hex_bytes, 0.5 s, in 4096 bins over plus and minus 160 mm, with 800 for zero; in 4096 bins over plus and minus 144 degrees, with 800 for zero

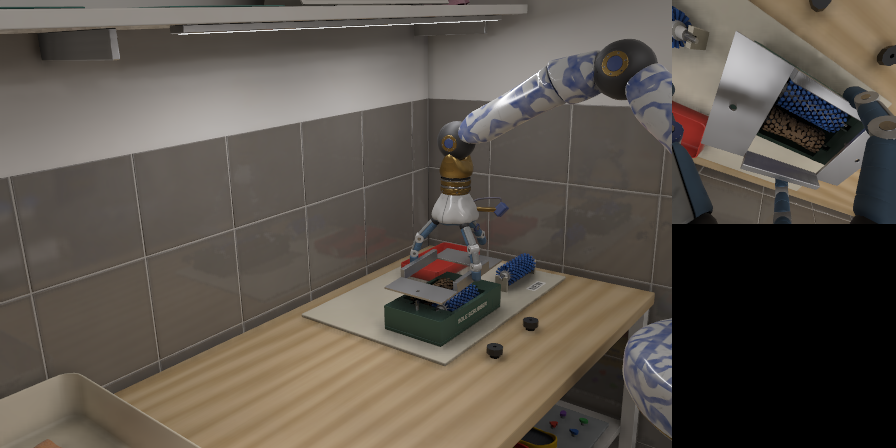R 221 468 1268, -1 100 1, -66 0 -75, 142, tips 0 -112 126, 71 36 144, -72 37 144. Base. Camera 586, -1 28 96, 100 4 0

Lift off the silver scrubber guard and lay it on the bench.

7FF8037DB800800800000800800800800800800800800800800800800
